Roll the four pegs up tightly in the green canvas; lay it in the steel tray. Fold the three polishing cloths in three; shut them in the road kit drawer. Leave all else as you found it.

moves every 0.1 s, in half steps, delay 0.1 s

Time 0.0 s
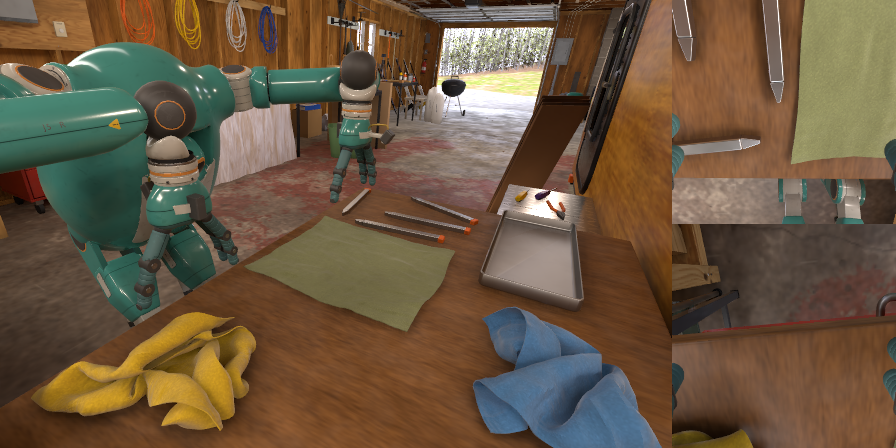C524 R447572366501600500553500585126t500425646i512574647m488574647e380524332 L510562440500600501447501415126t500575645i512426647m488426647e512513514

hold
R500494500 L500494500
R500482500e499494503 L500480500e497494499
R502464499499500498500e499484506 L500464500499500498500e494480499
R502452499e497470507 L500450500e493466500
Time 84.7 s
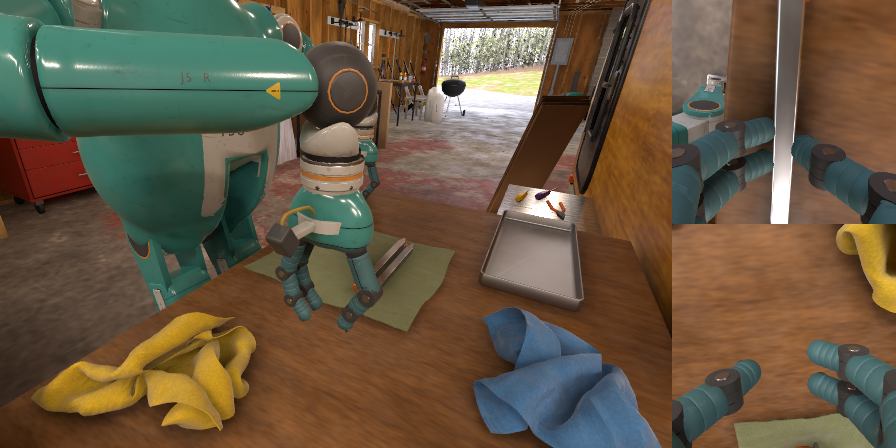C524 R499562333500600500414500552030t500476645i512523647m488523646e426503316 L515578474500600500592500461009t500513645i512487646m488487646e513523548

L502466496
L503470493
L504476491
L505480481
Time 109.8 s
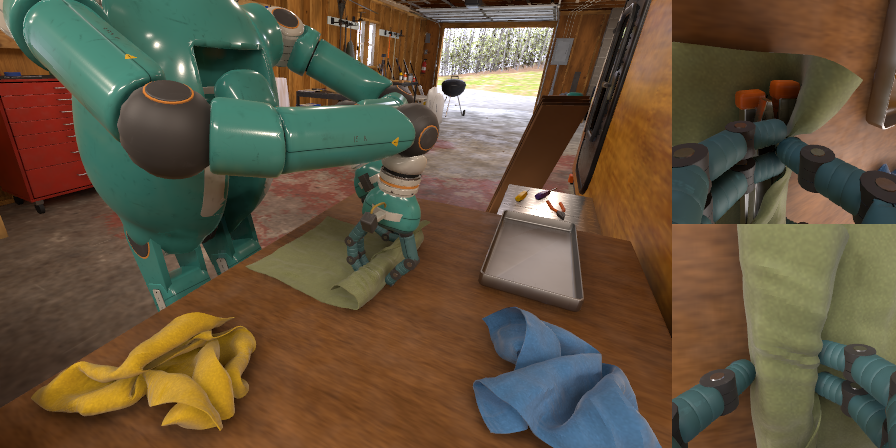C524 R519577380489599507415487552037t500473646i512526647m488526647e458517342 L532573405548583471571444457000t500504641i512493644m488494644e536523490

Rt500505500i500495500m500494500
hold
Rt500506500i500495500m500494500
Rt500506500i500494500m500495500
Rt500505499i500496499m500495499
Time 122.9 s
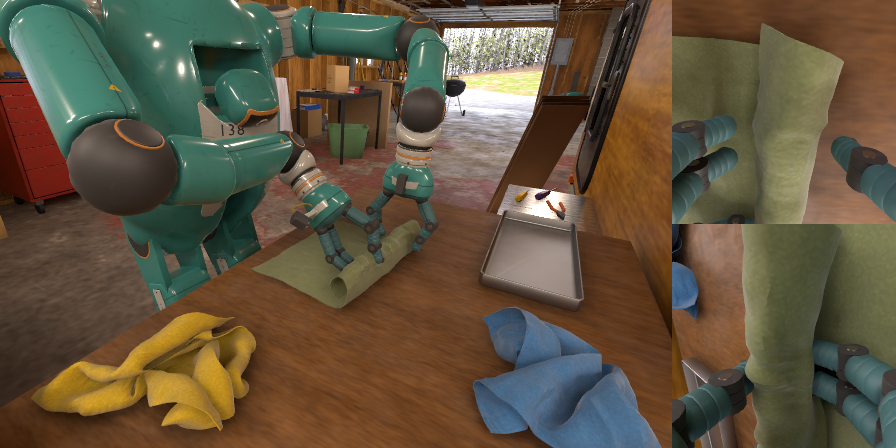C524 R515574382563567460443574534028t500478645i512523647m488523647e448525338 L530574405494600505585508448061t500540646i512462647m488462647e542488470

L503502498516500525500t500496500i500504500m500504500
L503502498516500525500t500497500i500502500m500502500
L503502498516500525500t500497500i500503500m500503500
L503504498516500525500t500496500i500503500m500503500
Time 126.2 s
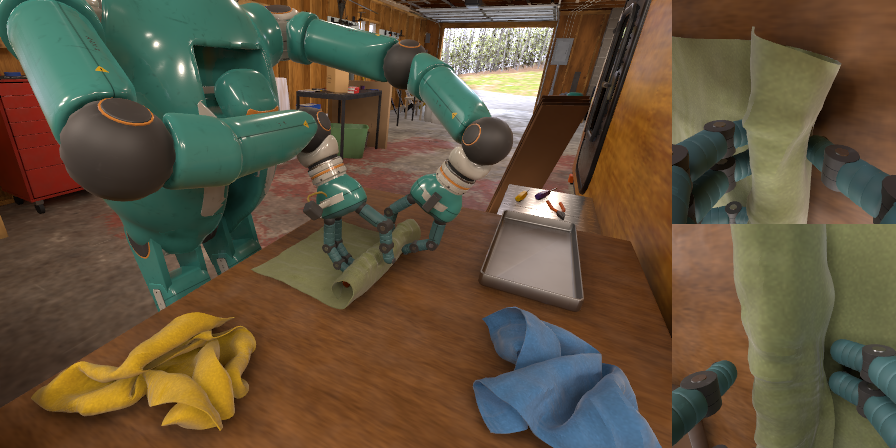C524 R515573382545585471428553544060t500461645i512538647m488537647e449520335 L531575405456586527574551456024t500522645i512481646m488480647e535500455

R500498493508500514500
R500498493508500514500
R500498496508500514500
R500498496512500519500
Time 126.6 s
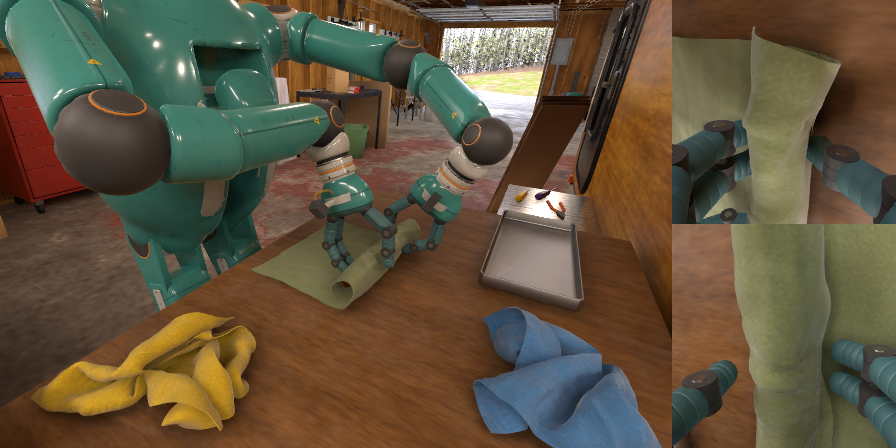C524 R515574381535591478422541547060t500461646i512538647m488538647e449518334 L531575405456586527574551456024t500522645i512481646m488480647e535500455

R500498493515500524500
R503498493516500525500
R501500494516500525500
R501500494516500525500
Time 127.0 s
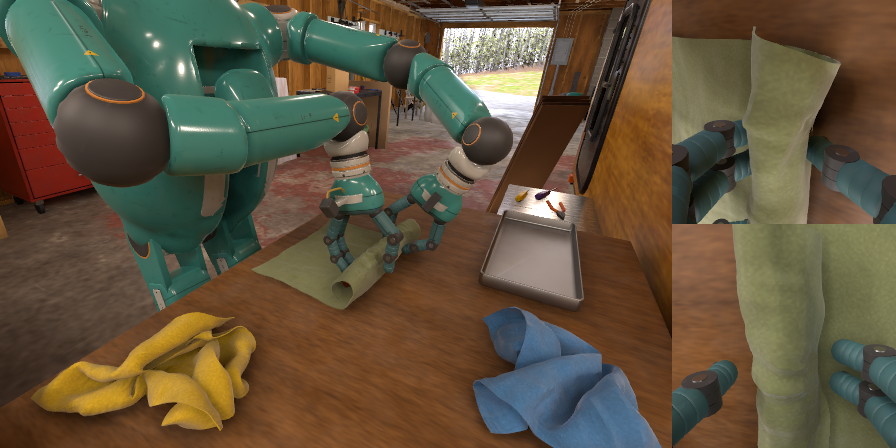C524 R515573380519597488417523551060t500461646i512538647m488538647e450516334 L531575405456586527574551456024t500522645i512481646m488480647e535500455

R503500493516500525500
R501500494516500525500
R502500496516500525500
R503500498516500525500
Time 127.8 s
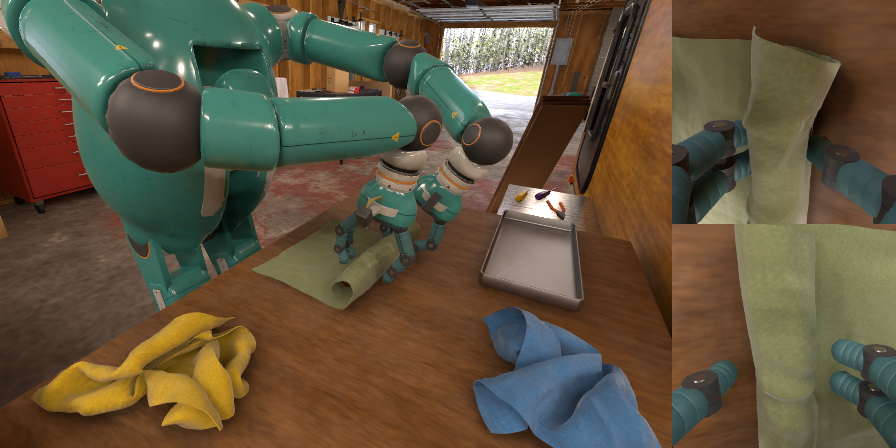C524 R515573379480597512417476551060t500461646i512538647m488538647e458514341 L531575405456586527574551456024t500522645i512481646m488480647e535500455

R503500498513500525500i500497500m500497500
R503502498515500524500t500503500i500497500m500497500
R503502498515502524500t500507499i500494499m500494499 Lm500508497
R502500499509500515500t500500499i500499500m500499500
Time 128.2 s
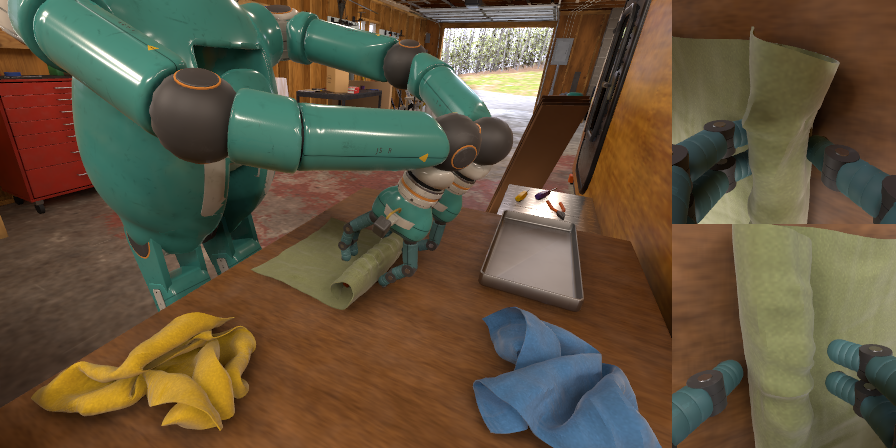C524 R515573378462589523424455546053t500465646i512535647m488534647e464514349 L531575405456586527574551456024t500522645i512481646m488480647e535500455

Rt500498500m500501500
Li500508498
hold
Rt500504500i500496500m500496500
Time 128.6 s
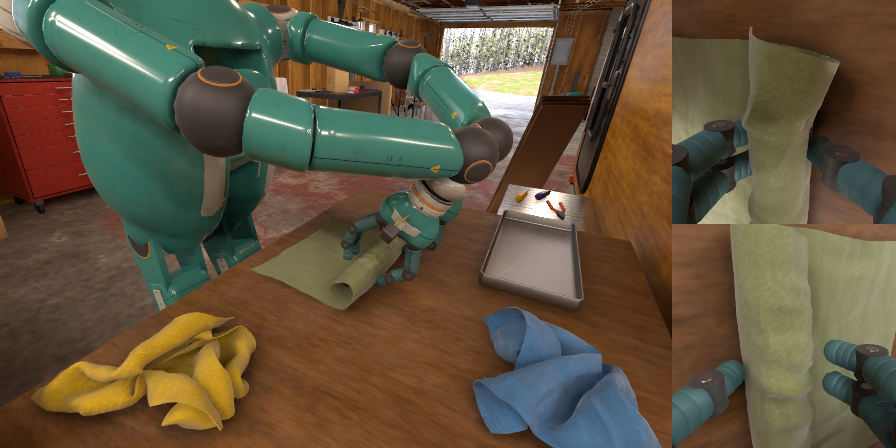C524 R515573379456585527427448544051t500465645i512534647m488533647e467513353 L531575405456586527574551456024t500522645i512481646m488480646e535500455

R502502499t500505500i500495500m500495500
R503504498t500509500i500491500m500491500
R503504498t500512500i500488500m500488500
R503504498t500512500i500488500m500489500
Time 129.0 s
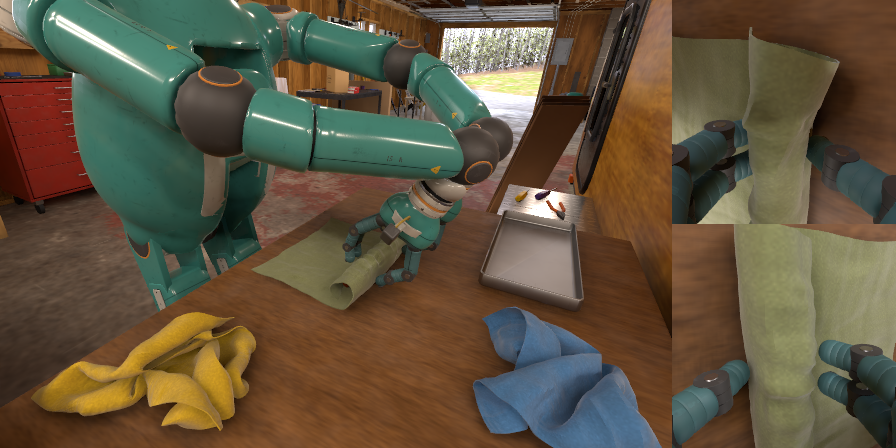C524 R515574378456586527427448544041t500470645i512529647m488528647e468513354 L531575405456586527574551456024t500522645i512481646m488480646e535500455

Rt500503499i500497499m500497499
Rt500507497i500494498m500494498
Rt500512496i500490497m500490497
hold
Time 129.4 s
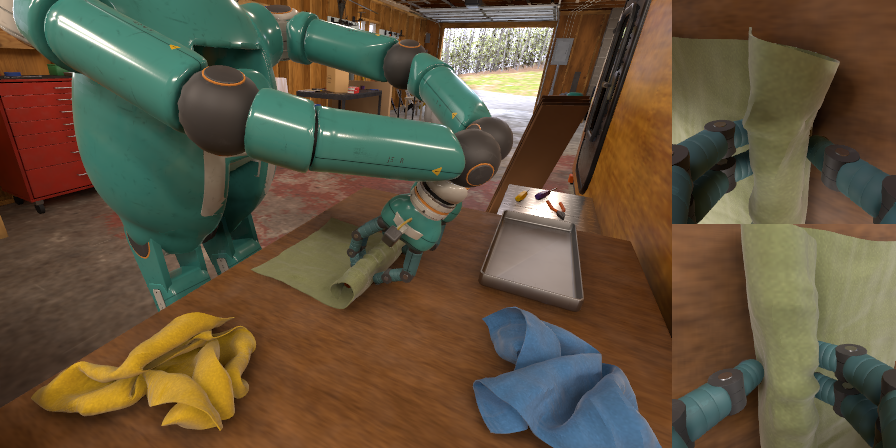C524 R516574378456586527427448544025t500479645i512521646m488520646e468513355 L531575405456586527574551456024t500522645i512481646m488480646e535500455

hold
hold
R498498501496500493500 L500498500496500493500
R497498502492500486500 L498498501492500486500
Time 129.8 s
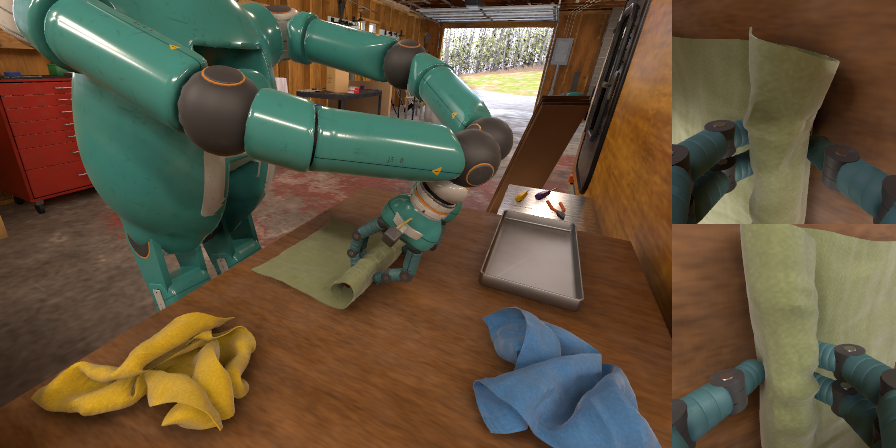C524 R516574378456586527427448544024t500479645i512520646m488519646e468513355 L531575405456586527574551456024t500522645i512481646m488480646e535500455

R495498503489500483500 L497498502488500481500
R495498503487502480500 L495498503487500480500
R495498503486500478500 L495498503486500478500
R493500504488500477500 L495498503486500478500
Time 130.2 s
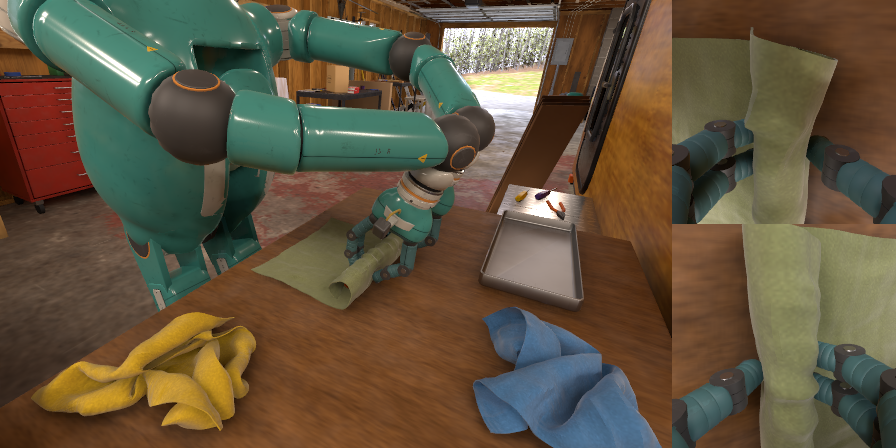C524 R515574378467592520421462549024t500479645i512520646m488519646e462514347 L531575405468593520579538452024t500522645i512481646m488480646e538495462

R493500504489500479500 L495498503486500478500
R495500503487500480500 L497500502486500478500
R496500505487500480500 L497500502487500480500
R496502505487500480500 L495500503487500480500
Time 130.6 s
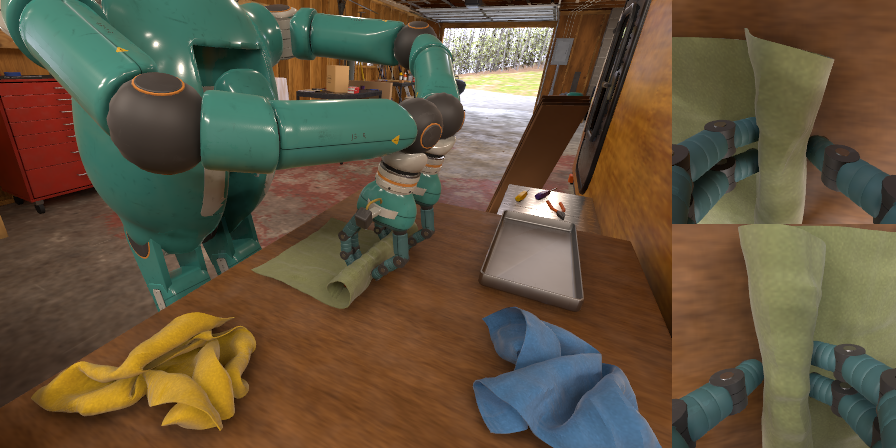C524 R515574379481598512417478551024t500479645i512520646m488519646e457515340 L530575405482598511584521449024t500522645i512481646m488480646e541490468

R495502503488500481500 L492500503488500481500
R495502503489500483500 L492500503489500483500
R495504503491500485500e489496486 L495502503491500485500
R493506504493500488500 L495504503493500488500e502488503
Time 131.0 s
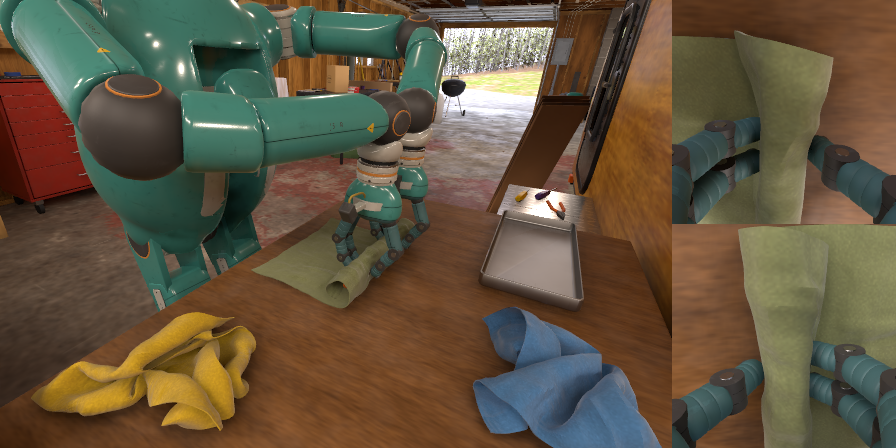C524 R514574379498600501415498552024t500479645i512520646m488519646e453515337 L529575406499600501585502448024t500522645i512481646m488480646e542486472

R493506504495500492500 L493508504495500492500
R493508504497498495500 L493510504497500495500
R493510504 L493510504
R495512503500500500500 L495510503
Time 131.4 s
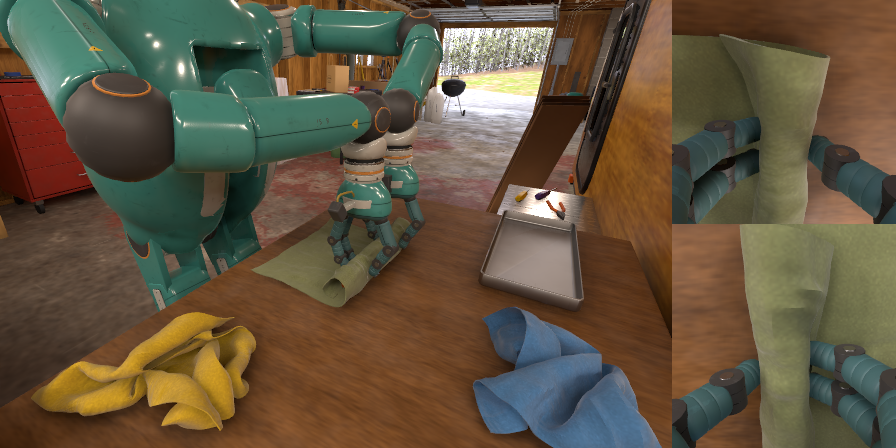C524 R513575380506600496415507552024t500479645i512520646m488519646e451515335 L528576407506600497585493448024t500522645i512481646m488481646e543485473

R496510500
hold
hold
hold
L500500500500500500500
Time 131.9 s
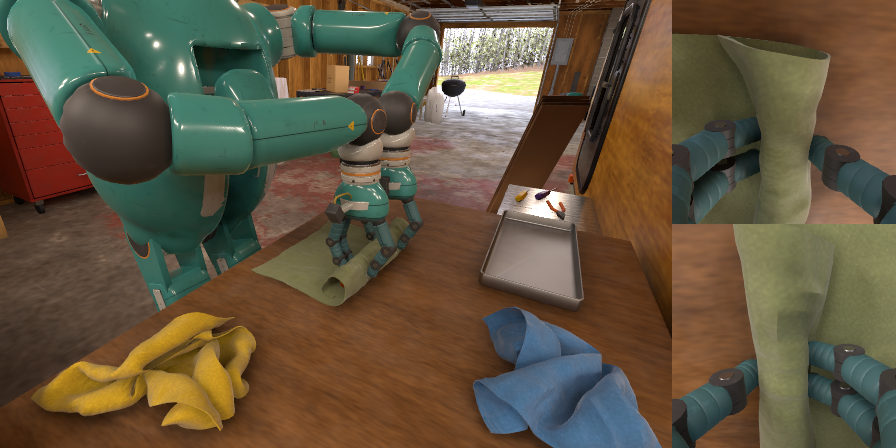C524 R512575380507600496415507552024t500479645i512520646m488518646e451516335 L527577407506600496585493448024t500522645i512481646m488481646e543485473

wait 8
R497506499 L500502500t500491497i500505498m500505499
L501504502501500502500t500499499i500498499m500498500
R497504499 L501502502503500505500t500508500i500491500m500491501
L500500500504500507500t500510501i500489501m500489501
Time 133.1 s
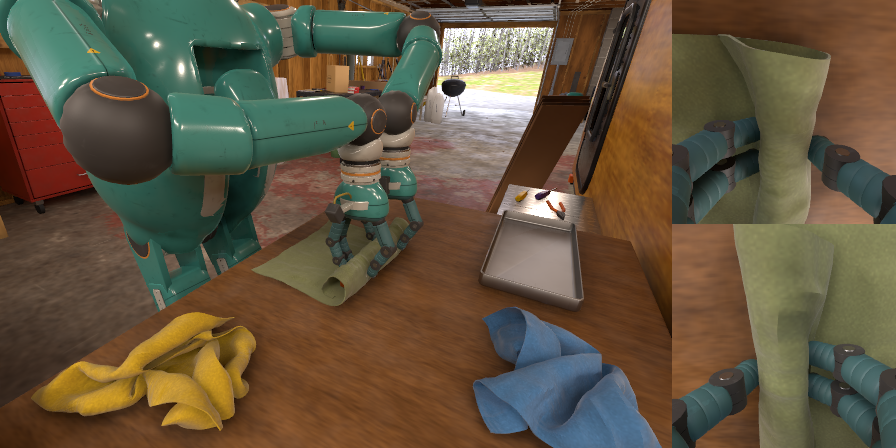C524 R512575380507600496415507552024t500479645i512520646m488518646e451516335 L527577407506600496585493448025t500522645i512480646m488480646e543485473

L503496498504500507500t500510501i500490501
R497502499 L503494498507500507500t500504500i500496500m500496500
L503492498510500513500t500504500i500496500m500496500
L505490497512500519500
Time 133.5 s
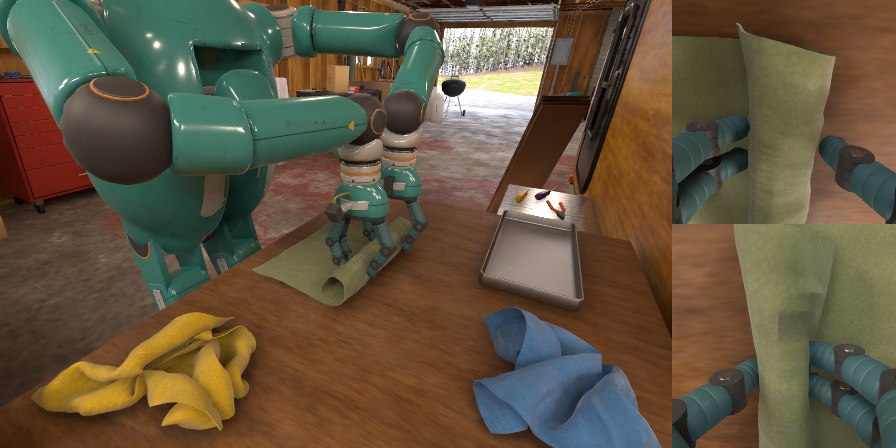C524 R512575380506600496415507552024t500479645i512520646m488518646e451516335 L528576407501600500585499448044t500532646i512470647m488470647e543486472

L508488497515500524500t500502500
L507486496518500529500t500499500i500501500m500501500
L507490493519500531500t500495499i500504499m500504499
L510494494519500531500t500497500i500502500m500502500
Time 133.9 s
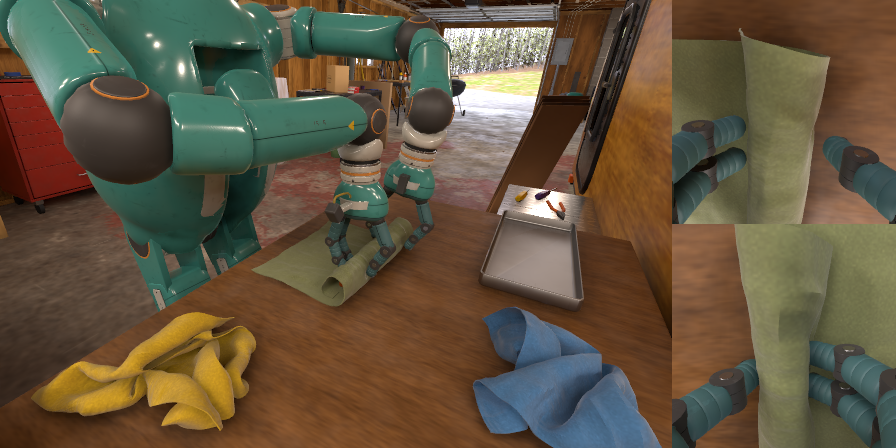C524 R512575381506600496415507552024t500479645i512520646m488519646e451516335 L529573406483598511584521449049t500534646i512468647m488468647e542488469

L512498493519500531500t500496499i500503499m500503499
L514498492518500529500t500497500i500503500m500503500
L510500494515500524500t500498500i500501500m500501500
L507502496509498515500t500495499i500504500m500504500
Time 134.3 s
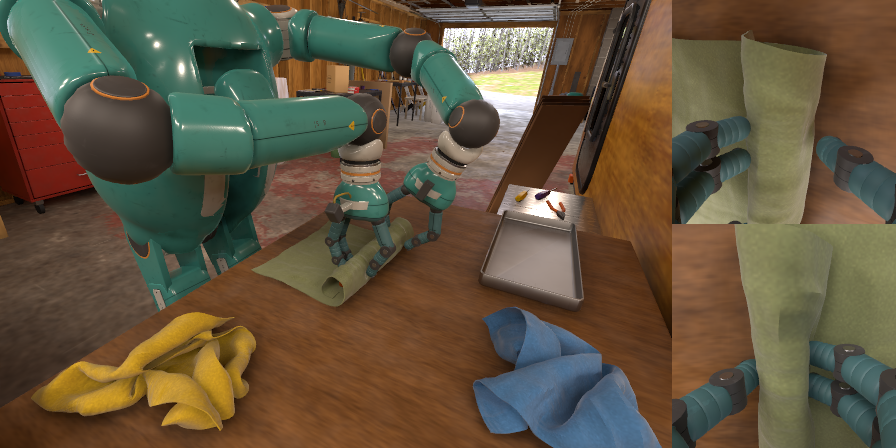C524 R512575380506600496415507552024t500479645i512520646m488518646e451516335 L530572405463590523577543453042t500530645i512471646m488471646e537495459

L503506498507498507500t500499500i500500501m500500501
L502510499505500504500t500496500i500503500m500503500
L498516501t500500501i500501500m500501500
L499516503501500502500t500497499i500503499m500503499
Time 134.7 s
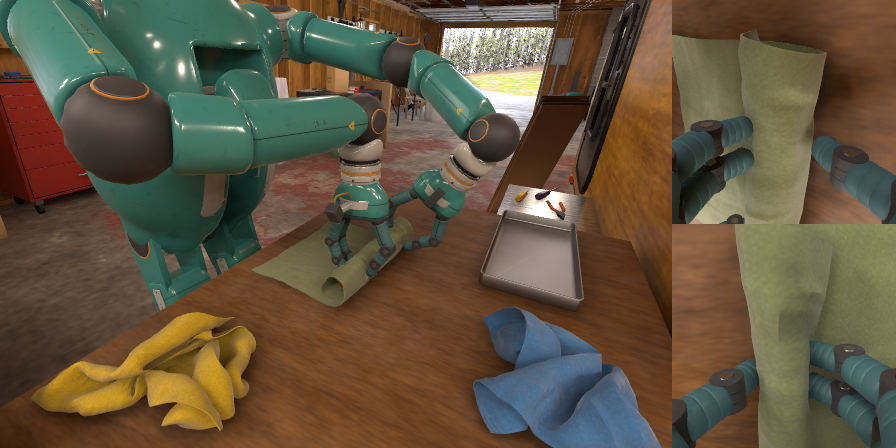C524 R512575380506600496415507552024t500479645i512520646m488519646e451516335 L531573404453583529572555457036t500526645i512473647m488473647e533499453

L498514504500500500500t500501500i500501500m500501500
L496516505498500497500m500502500
L494516506496500493500t500502501i500503501m500503501
L493514507495500489500i500505500m500505500
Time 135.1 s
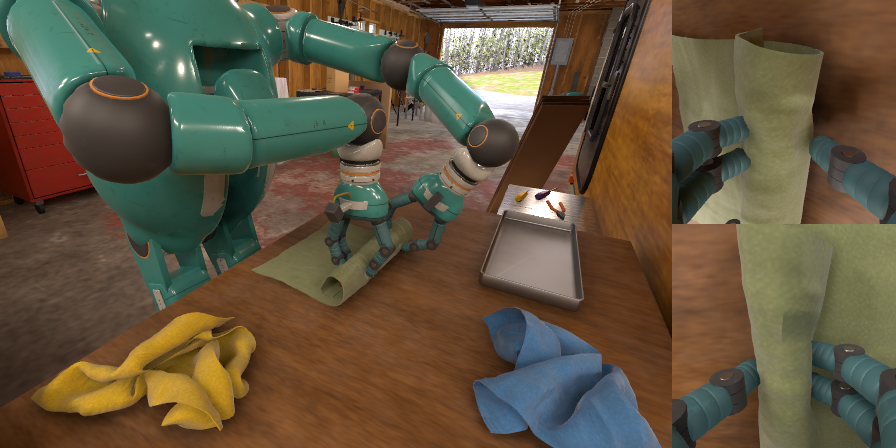C524 R512575380506600496415507552024t500479645i512520646m488519646e451516335 L531574405453583530571556457036t500525645i512472646m488472646e533500453

L493514507492500484500i500507500m500507500
L494512506487500480500i500507499m500508499
L495502503485500476500
L495502503484500475500i500501500m500501500
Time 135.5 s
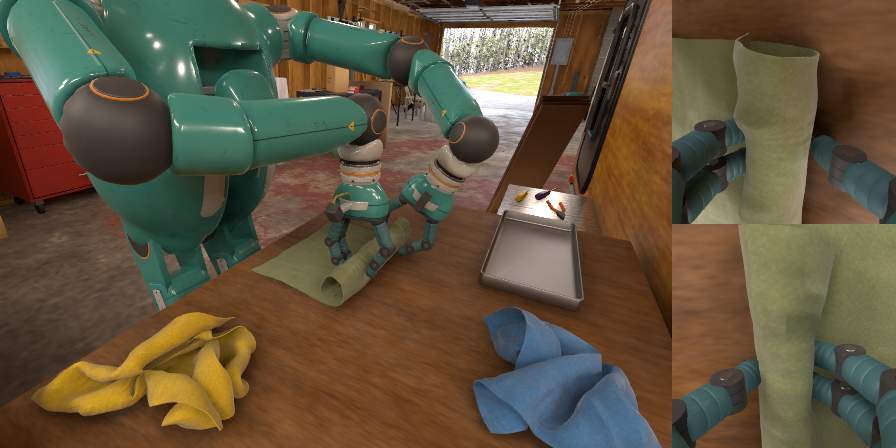C524 R512575380506600496415507552024t500479645i512520647m488519646e451516334 L529577406462589525576545454034t500526646i512475647m488475647e537497460

L497504502484500475500i500499500m500499500
L497504502484500475500i500498500m500498500
L497504502485500476500
L497504502484500477500
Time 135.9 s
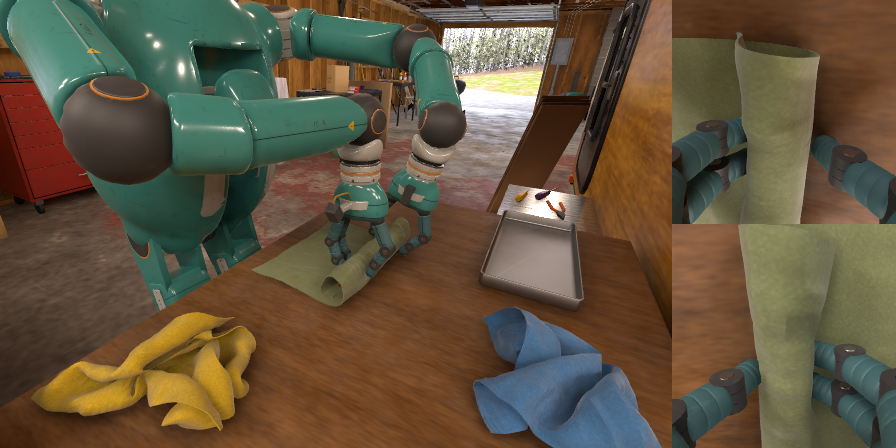C524 R512575380506600496415507552024t500479645i512520647m488519646e451516335 L528578407480597514583524450034t500526646i512476647m488476646e541491467

L497504502485500479500
L497504502488500481500
L498502501494500490500
hold
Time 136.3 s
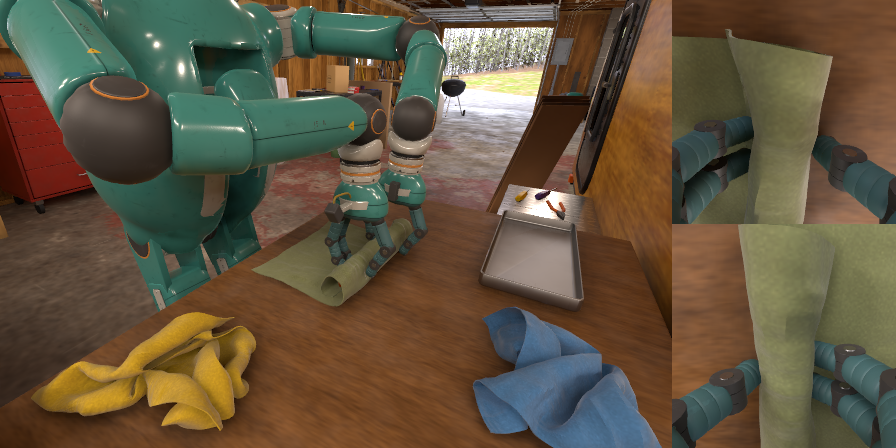C524 R512575380506600496415507552024t500479645i512520647m488519646e451516335 L528578407496600503585505448034t500526646i512475647m488475646e542487471

hold
hold
Lt500496500i500504500m500504500
Lt500495500i500505500m500505500
Lt500495500i500505500
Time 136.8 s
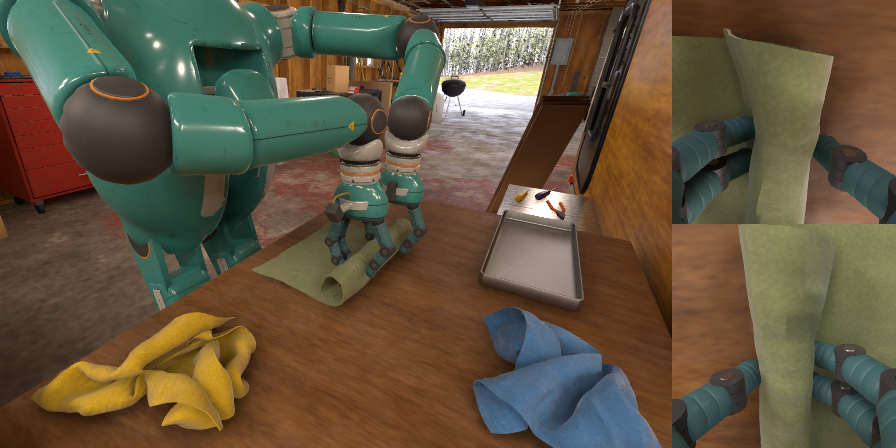C524 R512575380506600496415507552024t500479645i512520647m488519646e451516335 L528578407497600502585503448033t500526646i512475647m488475646e542487471

Lt500495500i500505500m500505500
Lt500494500i500505500m500505500
Lt500497499i500502500m500501500
Lt500491497i500506498m500506498
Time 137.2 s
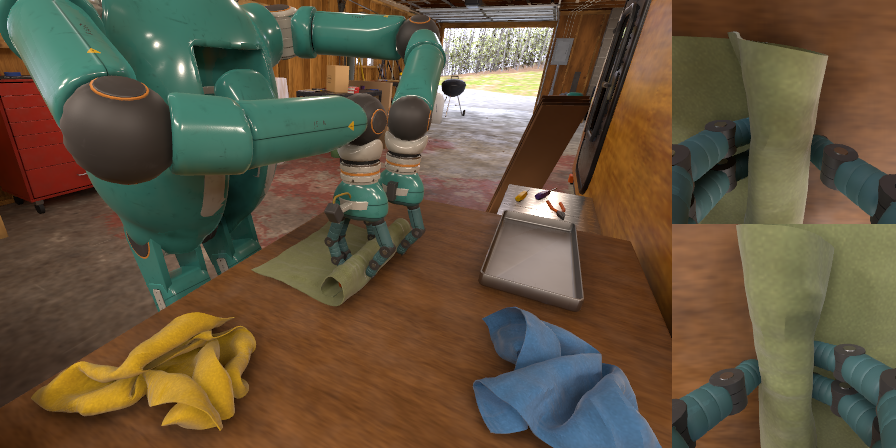C524 R512575380506600496415507552024t500479645i512520647m488519646e451516335 L528578407497600502585503448024t500521646i512481647m488480647e542487471

Lt500486495i500510497m500510497
Lt500484494i500512496m500511496
hold
hold
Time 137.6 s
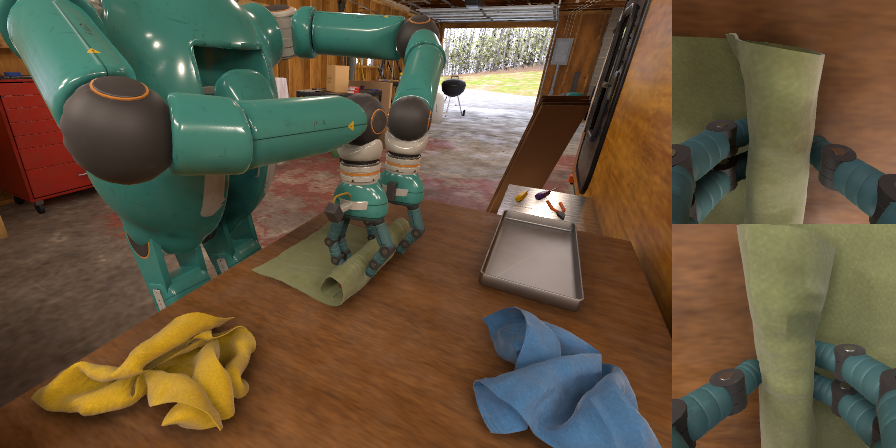C524 R512575380506600496415507552024t500479645i512520647m488519646e451516335 L528579407497600502585504448022t500520646i512482647m488481647e542487471

Lm500510497
Li500510497
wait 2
L500502500t500486494i500511496m500511496
Lt500485494m500512496e500494496
L500504500
